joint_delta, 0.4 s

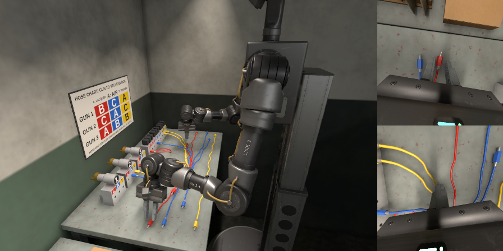R joints 14 17 -29 97 14 -105 84, 482 -281 911, 10 -29 -95, -95 -32 0, 0. L joints 4 18 -12 100 4 -103 94, 431 377 891, 1 31 -95, 100 -4 0, 24. Torso joints 937. Base. Camera 118 874 1512, 27 -88 -39, -96 -28 -2

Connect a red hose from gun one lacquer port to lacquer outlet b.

R487490532427502581468500 L495493497452504554501476 B500500500
